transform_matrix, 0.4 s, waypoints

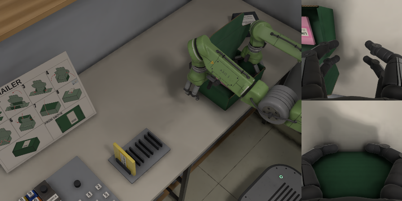R 530 -124 1, 1 1 -100, -100 -3 -1, 48, tips 19 -32 131, 18 32 131, -18 33 130, -18 -32 131. L 533 224 152, 0 -14 -99, -2 99 -14, 51, tips 19 34 147, 18 -34 146, -18 -34 146, -18 34 147. Base. Camera 23 961 1237, 44 -41 -80, -68 -74 0
right matrix: 0.026 -1.000 0.007 0.530 -1.000 -0.026 0.015 -0.124 -0.014 -0.007 -1.000 0.001; gripper: 0.048; thumb: 0.019 -0.032 0.131; index: 0.018 0.032 0.131; middle: -0.018 0.033 0.130; ring: -0.018 -0.032 0.131
left matrix: -1.000 -0.019 0.001 0.533 -0.019 0.989 -0.145 0.224 0.002 -0.145 -0.989 0.152; gripper: 0.051; thumb: 0.019 0.034 0.147; index: 0.018 -0.034 0.146; middle: -0.018 -0.034 0.146; ring: -0.018 0.034 0.147
base: 0.000 0.000 0.000

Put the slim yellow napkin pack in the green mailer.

right matrix: 0.021 -1.000 -0.002 0.526 -1.000 -0.021 0.002 -0.124 -0.002 0.002 -1.000 -0.013; index: 0.018 0.033 0.131; middle: -0.018 0.032 0.135; ring: -0.018 -0.035 0.134
left matrix: -1.000 -0.026 0.003 0.537 -0.027 0.995 -0.093 0.325 -0.001 -0.093 -0.996 0.160; gripper: 0.052; middle: -0.018 -0.034 0.147; ring: -0.018 0.035 0.146
